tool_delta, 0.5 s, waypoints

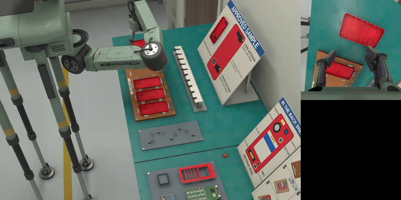R -108 1152 1602, 0 100 0, 85 0 53, 82. Base. Camera 1203, -4 70 72, 100 5 0

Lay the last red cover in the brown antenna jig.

R527516502500500430500 B500500500
